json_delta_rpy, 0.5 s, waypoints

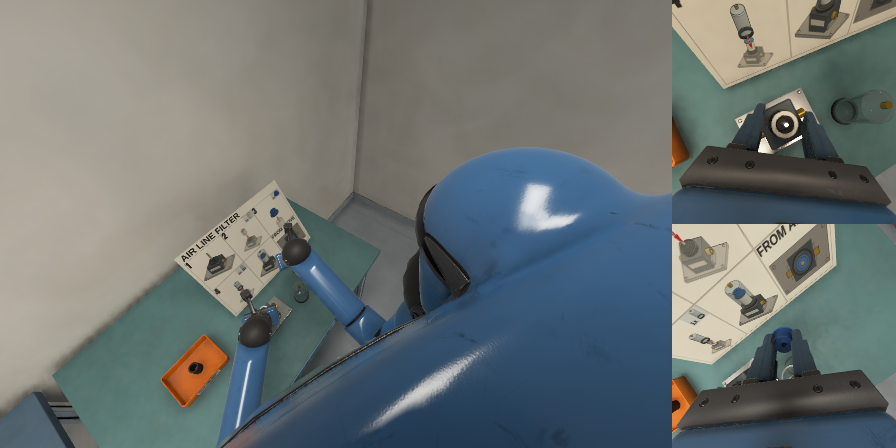R 499 -195 1009, 45 -5 -89, -24 -97 -6, 23. L 439 -40 933, 51 -20 -84, -36 -93 0, 50. Base. Camera 86 -48 1763, 46 -39 -80, -65 -76 0

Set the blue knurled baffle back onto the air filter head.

{"right": {"position": {"x": -8.5, "y": 22.0, "z": -0.8}, "rotation": {"roll": -1.2, "pitch": 4.0, "yaw": 3.5}, "grip": 0.00}, "left": {"position": {"x": -14.4, "y": 7.0, "z": 23.3}, "rotation": {"roll": 0.0, "pitch": 0.0, "yaw": 0.3}}, "base": {"forward": -0.1, "left": 0.0, "turn_left": 0.0}}
